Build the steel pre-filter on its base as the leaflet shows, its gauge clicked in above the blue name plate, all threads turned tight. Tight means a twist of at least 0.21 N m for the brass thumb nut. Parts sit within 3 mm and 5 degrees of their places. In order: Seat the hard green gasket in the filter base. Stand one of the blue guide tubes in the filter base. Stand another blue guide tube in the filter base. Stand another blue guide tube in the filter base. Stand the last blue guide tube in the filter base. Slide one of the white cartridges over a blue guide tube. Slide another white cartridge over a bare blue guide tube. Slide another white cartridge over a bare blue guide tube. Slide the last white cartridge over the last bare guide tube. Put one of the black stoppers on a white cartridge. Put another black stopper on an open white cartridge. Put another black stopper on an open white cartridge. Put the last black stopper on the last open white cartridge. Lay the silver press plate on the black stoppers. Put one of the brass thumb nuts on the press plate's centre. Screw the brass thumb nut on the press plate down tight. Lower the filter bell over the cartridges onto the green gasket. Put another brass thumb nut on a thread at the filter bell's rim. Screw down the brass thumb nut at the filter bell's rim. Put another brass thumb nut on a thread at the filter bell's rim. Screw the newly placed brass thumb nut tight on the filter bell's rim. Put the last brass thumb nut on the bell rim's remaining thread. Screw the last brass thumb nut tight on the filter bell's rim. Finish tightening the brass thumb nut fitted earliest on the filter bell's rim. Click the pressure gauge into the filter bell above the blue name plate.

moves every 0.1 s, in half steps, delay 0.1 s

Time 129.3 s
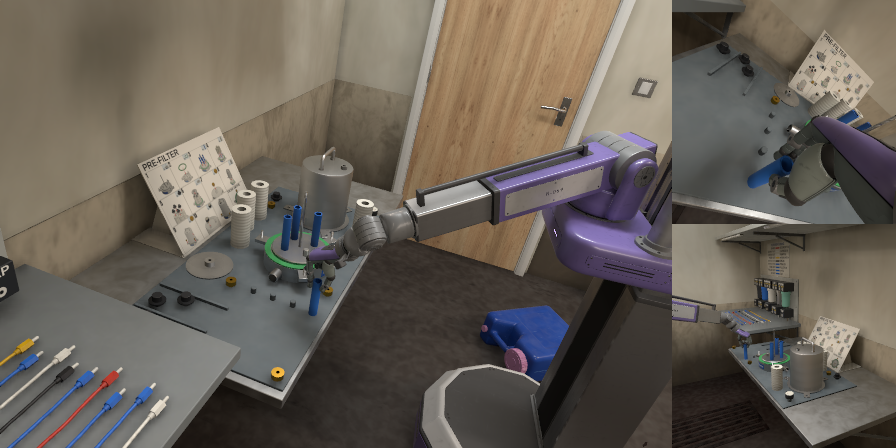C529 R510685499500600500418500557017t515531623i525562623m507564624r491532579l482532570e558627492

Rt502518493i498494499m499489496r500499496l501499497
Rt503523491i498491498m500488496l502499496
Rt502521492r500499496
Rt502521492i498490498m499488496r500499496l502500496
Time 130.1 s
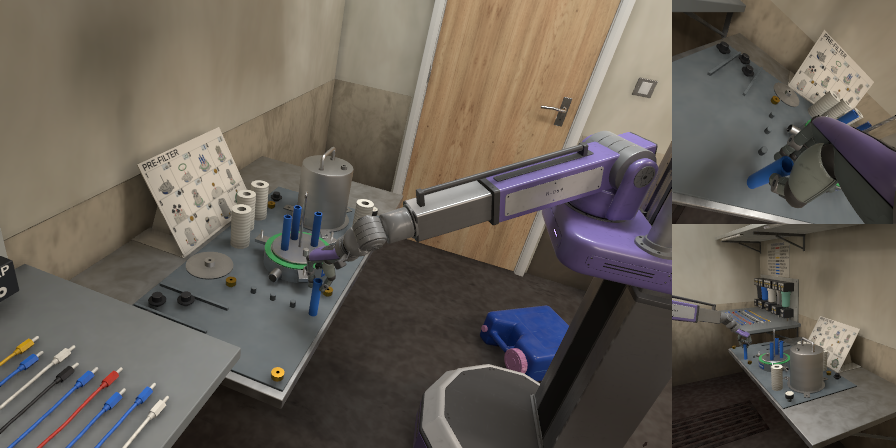C529 R510685499500600500418500557015t515531622i523561623m505561623r492530572l483530562e558627492

R501492502r500499496
R501470502r500499496l500500498
R502448505500502500500r500500496l500500498
R505438520500512500500
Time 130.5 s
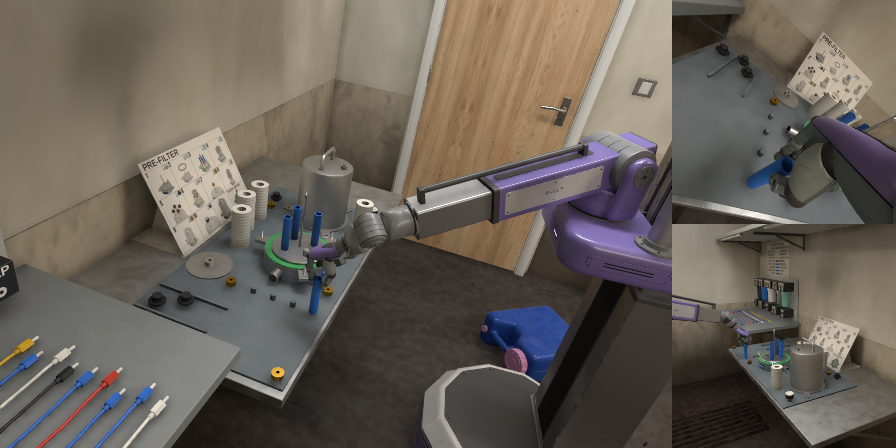C529 R510682499500600500418500557015t515531622i523561623m505562623r492528568l483530558e558626492

R506442541500528500500t501522492i499491498m500489495r500500496l500501499
R504444568500546500500
R502448587500562500500t501524490i499490497m500487494r500500497
R497450596500572500500t502527488i498488497m500486493
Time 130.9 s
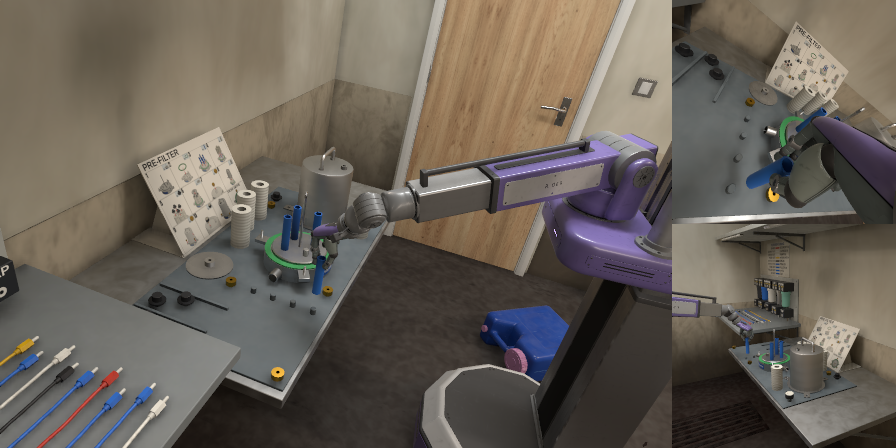C529 R511671508500600500433500574015t515531622i524561623m505562623r492528565l483531556e557616495

R491454596502576499500t503530486i498487496m500484492
R483456593501578497500
R475460590501578497500t503529487i498486496
R469468586502578499500
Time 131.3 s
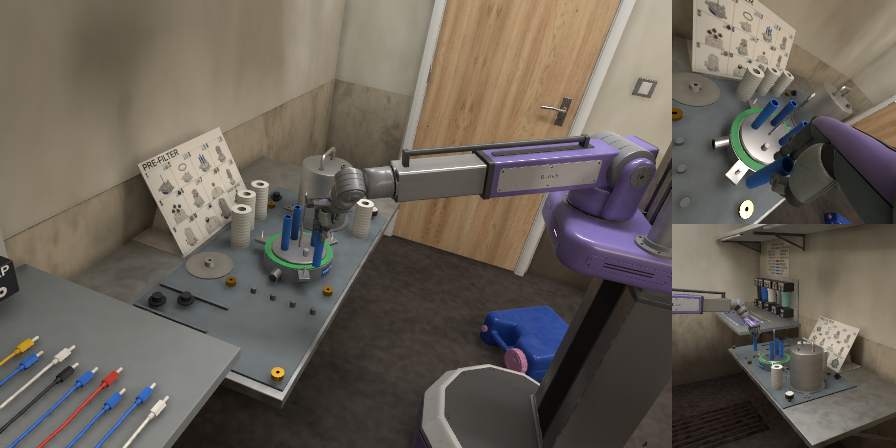C529 R509662526500600499478501598014t515532622i524561623m505562623r492529564l483531556e545609503

R466476581502574499500
R469492571502562499500
R477506556501548497500
R487522534499530498500
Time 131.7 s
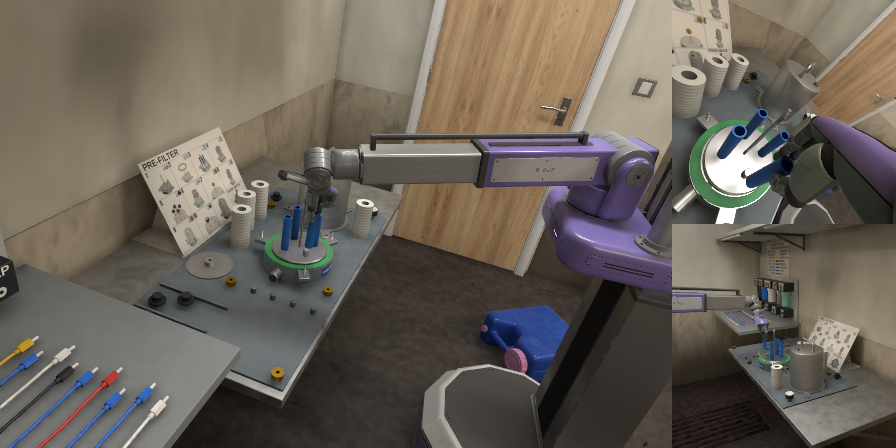C529 R502659541500600499525501597014t515532622i524561623m506562623r492529564l483531556e526605515

R496528515500514500500
R500518504
hold
hold
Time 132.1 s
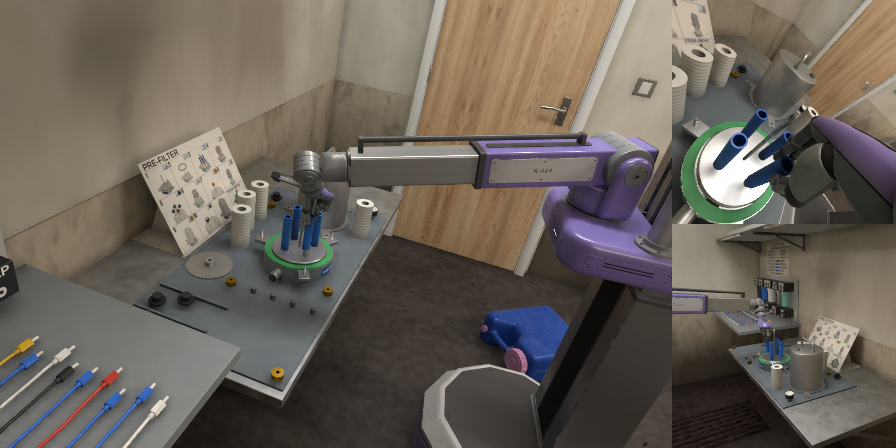C529 R501663544501600499534500594014t515532622i524561623m506562623r492529564l483531556e520609519

R503498501
hold
R501498502499500498500
R499498503500500496500
R499500503
R501504502
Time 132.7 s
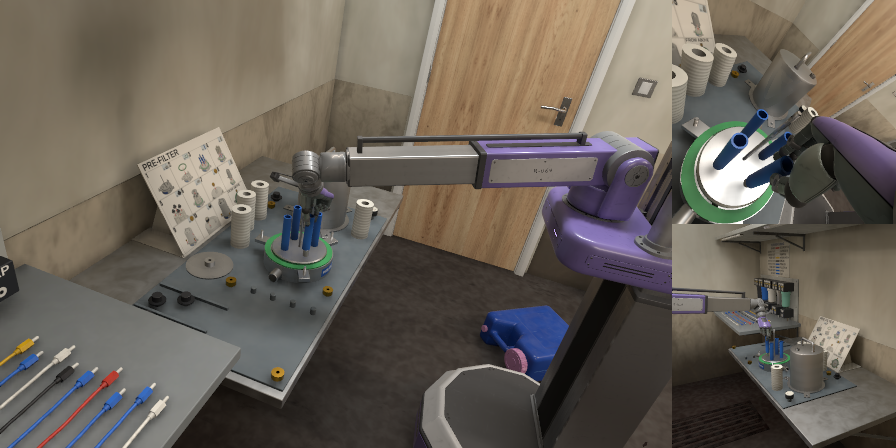C529 R501664544502600499534500594014t515532622i524561623m506562623r492529564l483531556e519610519

R503508501
R503510501
R503510501
R503508501
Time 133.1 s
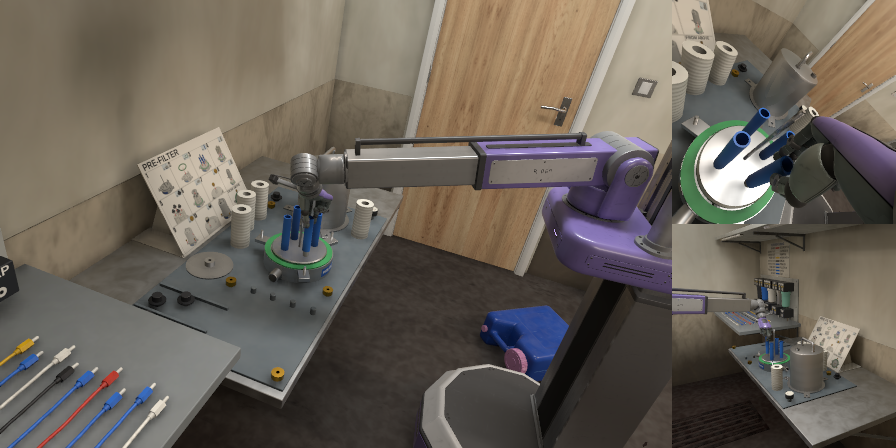C529 R501665544503600500534499594014t515532622i524561623m506562623r492529564l483531556e518611519

R503508501
R503510501
R503510501
R503510501
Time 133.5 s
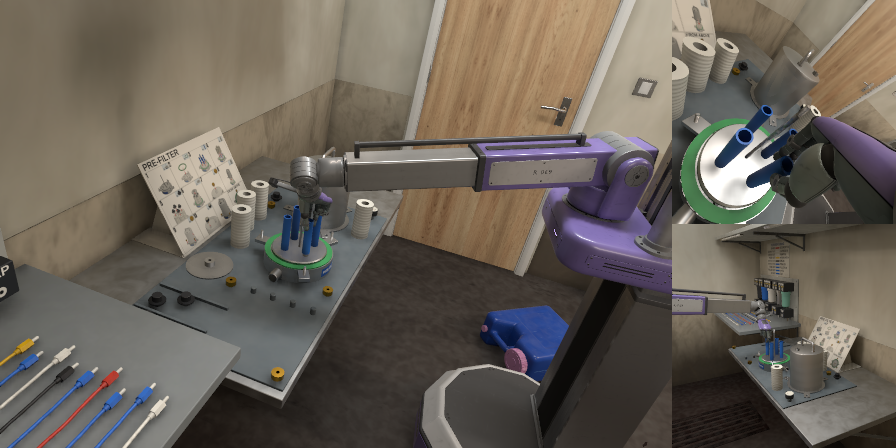C529 R501668544503600500534499594014t515532622i524561623m506562623r492529564l483531556e518613519

R503508501500500500500
R503508501
R503504501
hold
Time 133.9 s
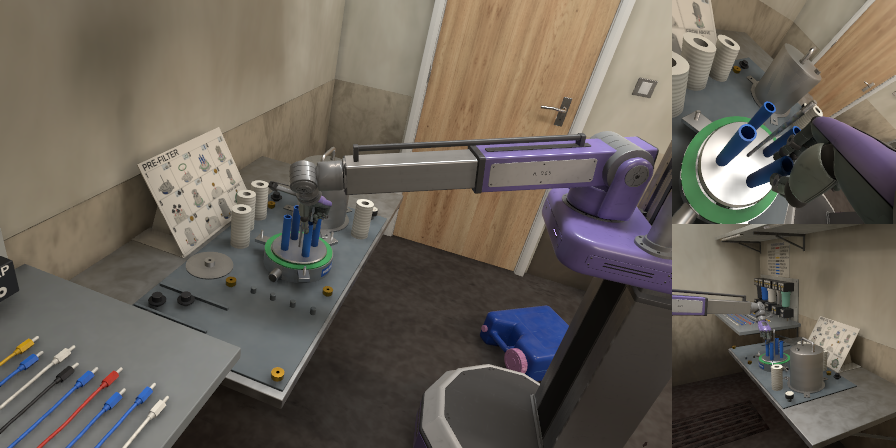C529 R501670544503600500534499594014t515532622i524561623m506562623r492529564l483531556e518615518

R501502502
hold
hold
Rm500483491
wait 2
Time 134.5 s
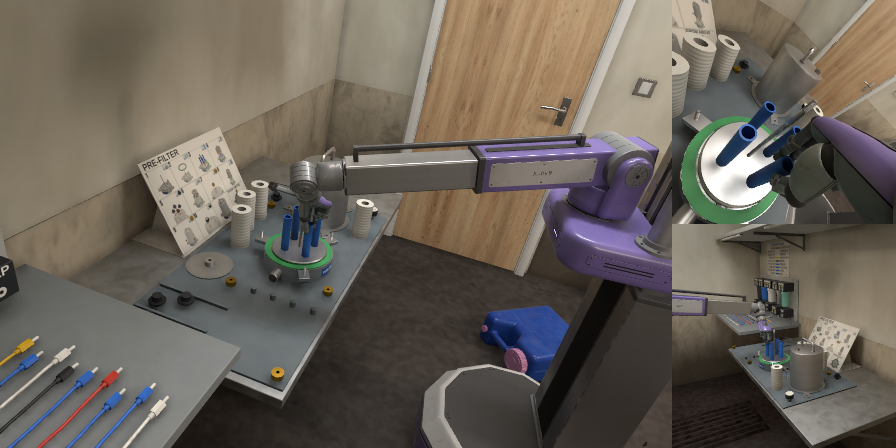C529 R501670544503600500534499594014t515532622i524561623m506562623r492529564l483531556e518615519

hold
hold
hold
R501498502
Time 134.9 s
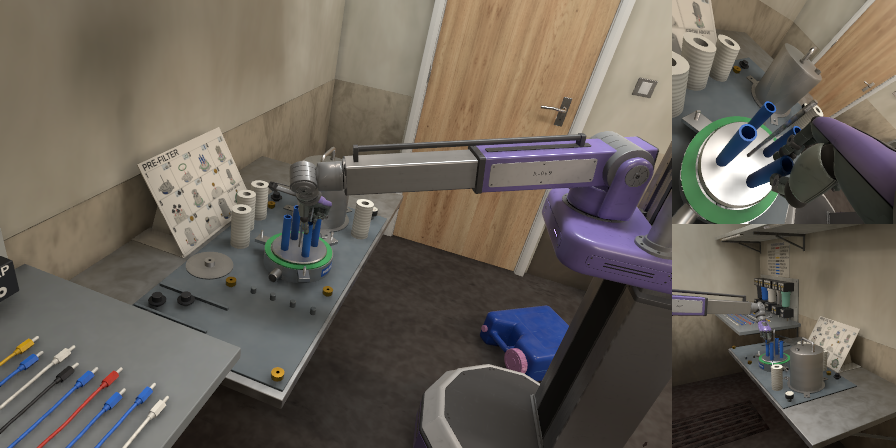C529 R501670544503600500534499594015t514532622i525561623m508562623r492529564l483531556e518615519

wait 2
Rt504529487i497487496
Rt503521492i498491498m498487495
Rt501506498i499497499m499496498r500500499
Rt500499500i500501500m500501500r500501500l501500500
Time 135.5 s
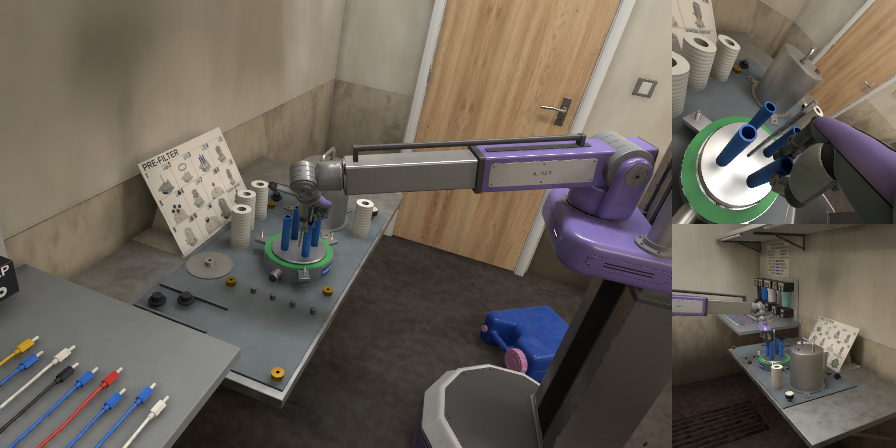C529 R500670544503600500534499594015t515531622i525561623m508562623r492529564l483531556e518615519

Rr499500500l500500499
Ri500501500m501501500r500500499l499500500
Rt500500499i500501500m500501500r500500499l500500501
Rt500497500i500503501m500503500l500500501
R503498501t500494499i500510500m499507499r500500503l500500502
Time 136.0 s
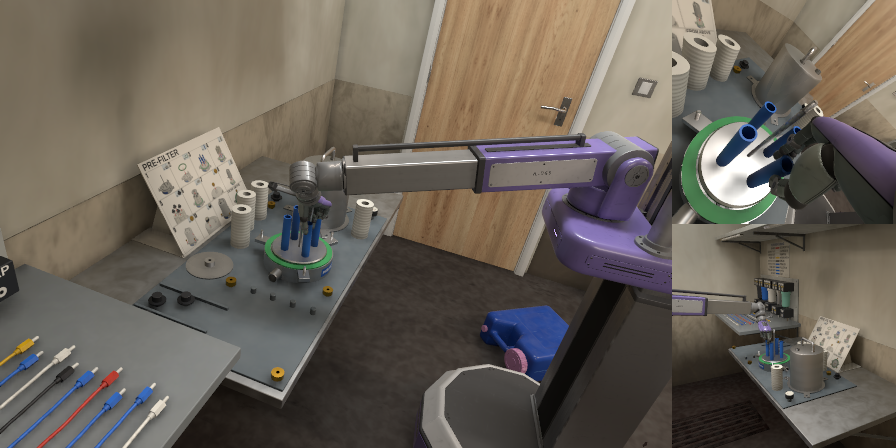C529 R500670544503600500534499594020t515529622i525563623m508565623r492529564l482531556e518615519

Rt500492500i499511500m499510500r500501506l500500505
Rt500495500i499508500m499506500l500500508
Rm499502500r499502509l500500510
Rt501500500i500499499r500501504l500500506
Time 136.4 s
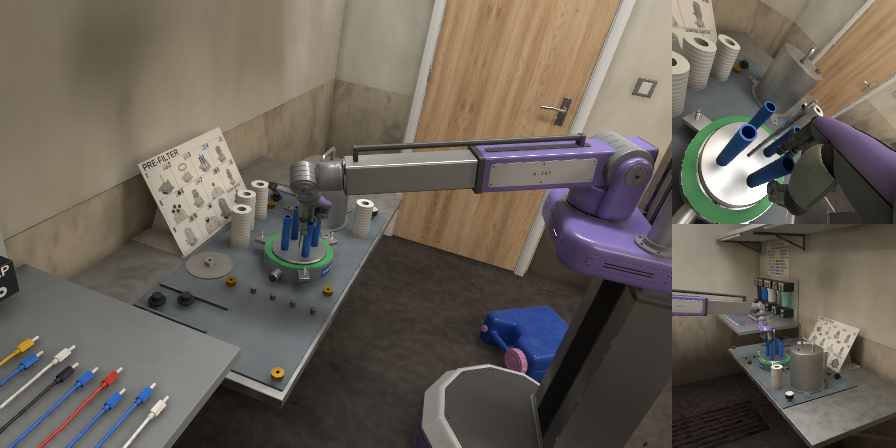C529 R500670544503600500534499594036t514522622i524573624m507573623r492530570l482531562e518615519

Rr500501503l500501503
Rr500501503l500501502
Rl500501502
Rl500501502
Rr500500501l500501503
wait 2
R503472501t500498500i500503500m500502500
